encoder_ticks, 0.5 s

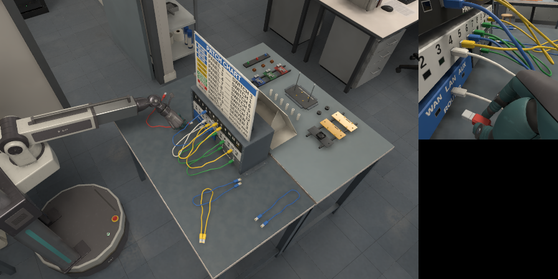R joints 21 82 182 -42 -54 116, 752 -375 75, 56 -14 -81, -30 -95 -5, 0, tips 19 37 123, 16 60 122, 7 32 70, -8 29 64, -17 31 56. Torso joints 704. Base. Camera 26 -1199 1400, 44 40 -80, 67 -74 0
2289,2983,182,1571,1430,3368,0,19,37,123,16,60,122,7,32,70,-8,29,64,-17,31,56,704,0,0,2048

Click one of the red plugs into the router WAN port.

2293,2977,214,1576,1441,3359,0,21,62,111,20,38,113,7,32,70,-8,29,63,-17,31,57,704,0,0,2048
